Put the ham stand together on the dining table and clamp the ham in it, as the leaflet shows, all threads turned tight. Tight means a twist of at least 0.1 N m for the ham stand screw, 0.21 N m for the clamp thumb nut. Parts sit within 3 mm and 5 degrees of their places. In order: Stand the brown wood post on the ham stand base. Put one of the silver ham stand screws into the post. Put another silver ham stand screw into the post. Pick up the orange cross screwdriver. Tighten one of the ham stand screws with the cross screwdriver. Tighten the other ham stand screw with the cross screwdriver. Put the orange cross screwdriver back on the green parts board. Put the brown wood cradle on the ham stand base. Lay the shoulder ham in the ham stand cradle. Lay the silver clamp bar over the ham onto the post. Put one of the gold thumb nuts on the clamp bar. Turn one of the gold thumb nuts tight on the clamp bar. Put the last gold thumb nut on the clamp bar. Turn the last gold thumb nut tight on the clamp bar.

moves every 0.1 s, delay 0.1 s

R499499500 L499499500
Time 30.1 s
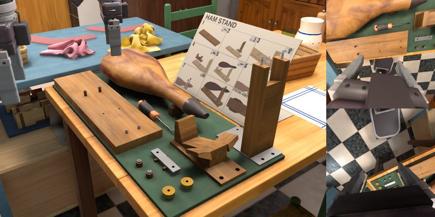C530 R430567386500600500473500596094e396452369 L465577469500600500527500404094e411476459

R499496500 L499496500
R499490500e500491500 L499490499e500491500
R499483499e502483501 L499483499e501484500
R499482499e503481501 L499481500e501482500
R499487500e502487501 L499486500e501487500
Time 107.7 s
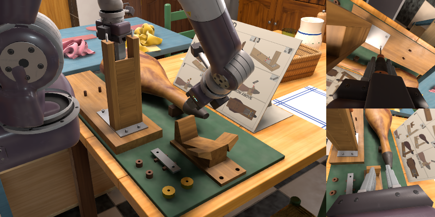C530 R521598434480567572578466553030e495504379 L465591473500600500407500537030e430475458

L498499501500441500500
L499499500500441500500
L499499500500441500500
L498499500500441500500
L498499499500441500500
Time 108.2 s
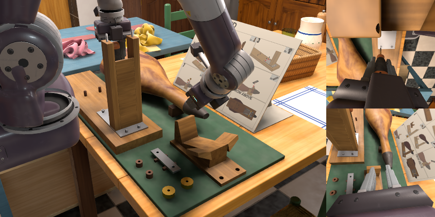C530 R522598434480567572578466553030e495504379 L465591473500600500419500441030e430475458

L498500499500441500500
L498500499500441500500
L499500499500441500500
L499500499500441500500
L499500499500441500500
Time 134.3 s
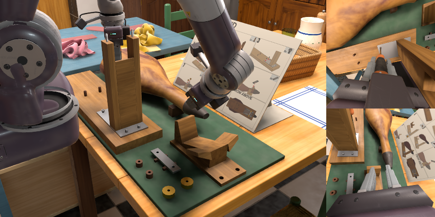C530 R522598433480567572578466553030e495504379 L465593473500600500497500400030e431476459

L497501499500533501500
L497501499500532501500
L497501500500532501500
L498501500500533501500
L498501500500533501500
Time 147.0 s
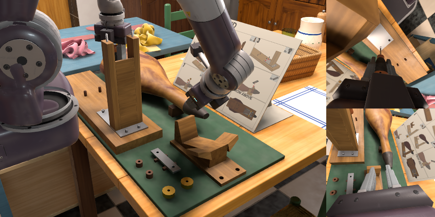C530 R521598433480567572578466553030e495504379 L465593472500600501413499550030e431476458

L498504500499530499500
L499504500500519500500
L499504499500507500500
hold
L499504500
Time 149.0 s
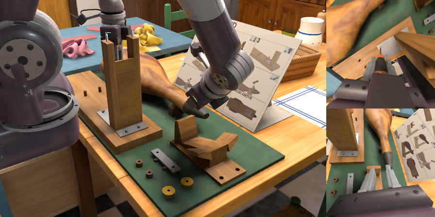C530 R522598433480567572578466553030e495504379 L465592473499600500507500400030e431476458

L498499500500441499500
L499500500500445499500
L499500500500466500500
L499499500500488500500
hold
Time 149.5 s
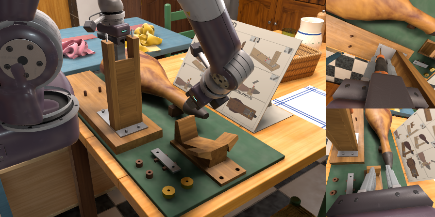C530 R522598434480567572578466553030e495504379 L465592473500600500573500432030e430476458

hold
L499500500
L499501500500500500500
L499502500
hold
L499502500
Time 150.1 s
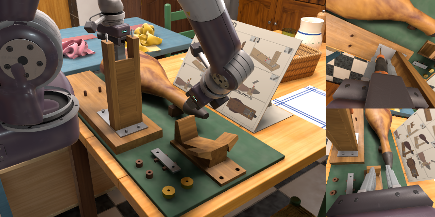C530 R521598433480567572578466553030e495504379 L465593473500600500573500432030e431476459

L499503500500502500500
L499504500500513500500
L499504500500525500500
L499504499500531499500
L499504499500533499500
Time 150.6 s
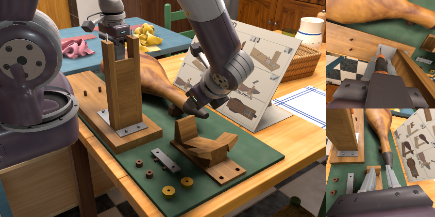C530 R521598433480567572578466553030e495504379 L465593473499600500554500416030e431477459

L499504499500533500500
L499504500500532500500
L499504500500533499500
L498504500500533499500
L499504500500532500500
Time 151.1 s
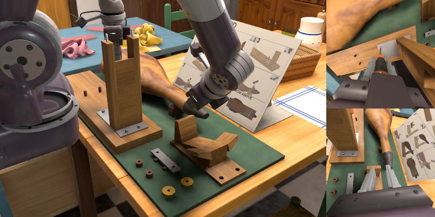C530 R521598433480567572578466553030e495504379 L465593473499600500496500400030e431477458

L499504500500532500500
L499504500501533499500
L498504500501533499500
L498504500501532499500
L498502500500532500500
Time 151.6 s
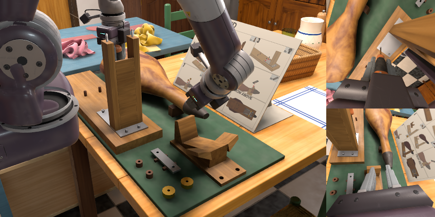C530 R522598433480567572578466553030e495504379 L465593472500600500436500423030e431477458

L498502500500532500500
L498502500501532500500
L498502500501533500500
L499502500501533500500
L499501500500532500500
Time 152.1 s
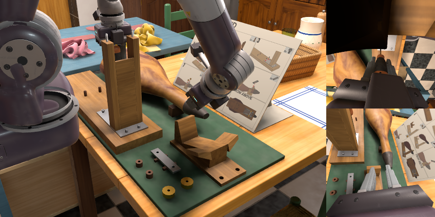C530 R522598433480567572578466553030e495504379 L465594472500600500405500468030e431477458

L498501500500532500500
L498501500500532499500
L498501500501531499500
L499499500500496500500
hold
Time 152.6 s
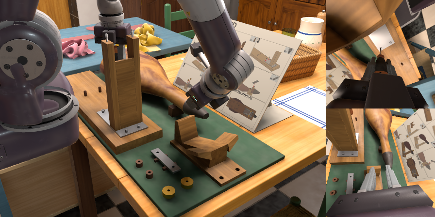C530 R521598433480567572578466553030e495504379 L465594472500600500401500511030e431477458

hold
hold
hold
L499492499500499500500
L499486499500497500500
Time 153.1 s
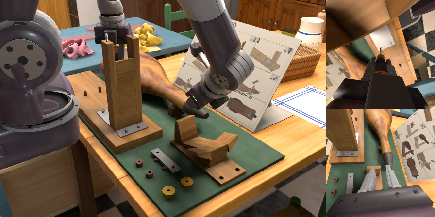C530 R522598433480567572578466553030e495504379 L465593472500600499400500505030e430476458

L497489499500490500500
L495495498500481500500
L495498497500473500500
L494499496500467500500
L493498496500461500500
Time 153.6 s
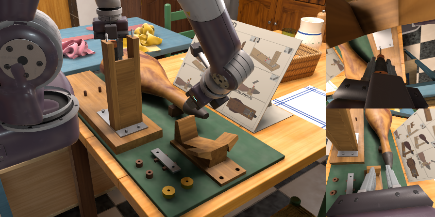C530 R522598434480567572578466553030e495504379 L463590471500600500406500466030e427474456

L492498495500456501500
L492498495500454501500
L492498495500453500500
L491498495500452500500
L491499495500452500500
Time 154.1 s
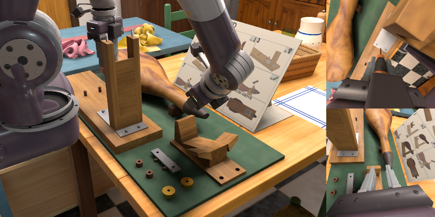C530 R522598434480567572578466553030e495504379 L460589469500600500457500410030e424472455

L492500495500454500500
L492500495500457500500
L493500495500461500500
L493500496500465500500
L494499497499470500500
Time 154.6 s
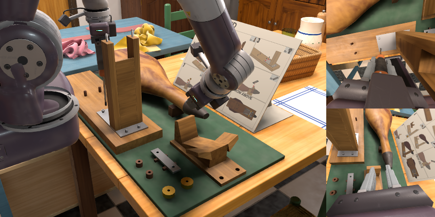C530 R522598433480567572578466553030e495504379 L455589466500600500542500409030e422472453

L495499497499475500500
L496500498500479500500
L496500498500484500500
L497501498500489500500
L498503499500494500500
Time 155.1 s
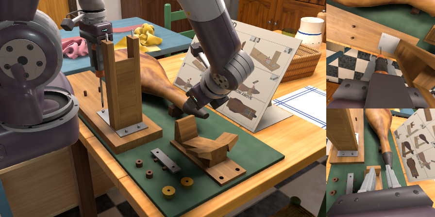C530 R522598434480567572578466553030e495504379 L454590465500600499570500429030e422471453

hold
L499500500500499500500
hold
hold
L500500501
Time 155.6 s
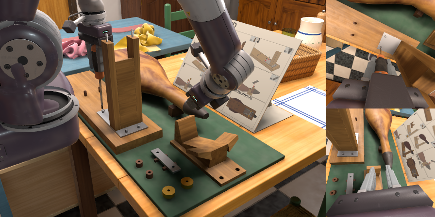C530 R521598433480567572578466553030e495504379 L454591465500600499573500432030e422472453

L501501502
L500502501
L499502500
hold
L499501499501504500500
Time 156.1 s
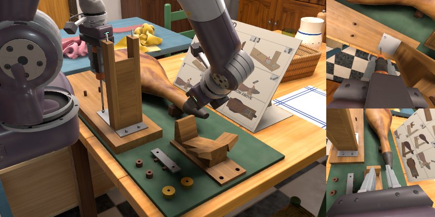C530 R522598434480567572578466553030e495504379 L454592466500600499573500432030e423473454

L499502499500525500500
L499502499500547500500
L499501499500557499500
L499500498500559499500
L499500498500559500500
